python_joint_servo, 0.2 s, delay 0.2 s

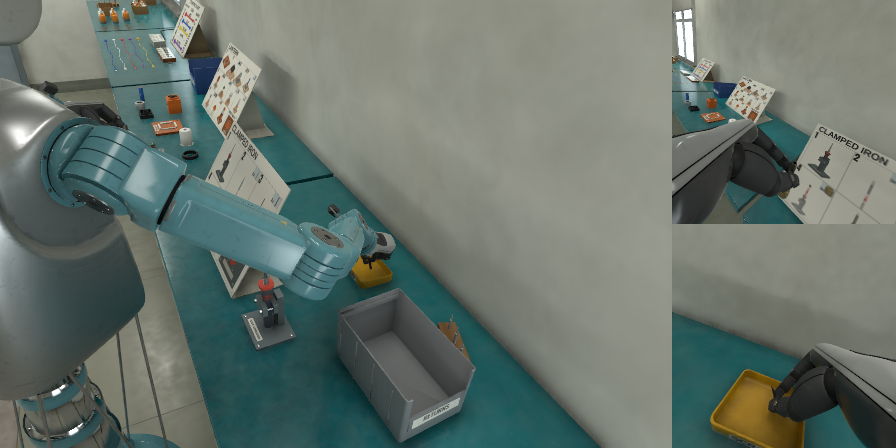R joints 34 58 -50 76 28 -37 94, 545 -479 51, 31 26 -91, 64 -77 0, 0, tips 15 36 125, 16 54 126, 6 44 71. L joints 22 52 -23 131 42 -52 87, 467 155 296, 21 -79 -57, -97 -26 0, 0, tips 15 -37 125, 16 -57 125, 7 -44 68. Torso joints 380. Base. Camera -377 -701 788, 78 27 -56, 36 -93 5
right.servo_j([0.592, 1.013, -0.880, 1.322, 0.486, -0.649, 1.638])
right.gripper.move(0.000)
right.move_thumb(0.015, 0.036, 0.125)
right.move_index(0.016, 0.054, 0.126)
right.move_middle(0.006, 0.044, 0.071)
left.servo_j([0.379, 0.911, -0.393, 2.291, 0.739, -0.907, 1.513])
left.gripper.move(0.000)
left.move_thumb(0.015, -0.037, 0.125)
left.move_index(0.016, -0.057, 0.125)
left.move_middle(0.007, -0.044, 0.068)
torso.move(0.380)
base.move(0.000, 0.000, 0.000)

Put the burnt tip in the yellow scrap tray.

right.servo_j([0.611, 0.930, -0.904, 1.201, 0.446, -0.596, 1.636])
right.move_thumb(0.015, 0.039, 0.124)
right.move_index(0.016, 0.050, 0.125)
right.move_middle(0.006, 0.044, 0.070)
left.gripper.move(0.001)
left.move_thumb(0.016, -0.043, 0.123)
left.move_index(0.017, -0.051, 0.124)
left.move_middle(0.006, -0.043, 0.068)
